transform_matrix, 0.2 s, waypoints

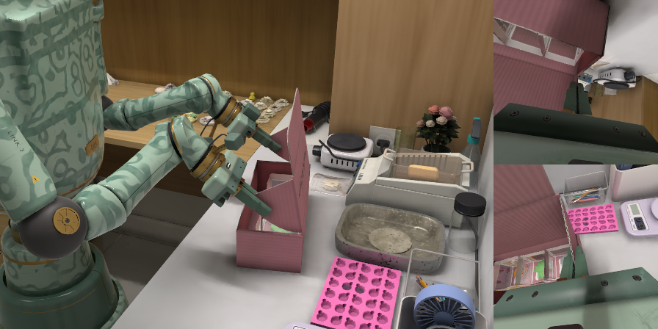R 501 -53 140, 78 -3 -62, -5 -100 -1, 1. L 497 211 142, 79 7 -61, -10 99 -2, 1. Camera 585 -892 684, -12 87 -47, 99 14 0
right matrix: 0.622 -0.053 0.781 0.501 -0.041 -0.999 -0.035 -0.053 0.782 -0.010 -0.623 0.140; gripper: 0.001
left matrix: -0.603 -0.103 0.791 0.497 -0.075 0.995 0.072 0.211 -0.794 -0.016 -0.608 0.142; gripper: 0.001

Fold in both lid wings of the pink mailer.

right matrix: 0.482 -0.042 0.875 0.494 -0.034 -0.999 -0.030 -0.053 0.875 -0.015 -0.483 0.124; gripper: 0.000
left matrix: -0.464 -0.090 0.881 0.490 -0.069 0.995 0.065 0.210 -0.883 -0.031 -0.468 0.128; gripper: 0.000
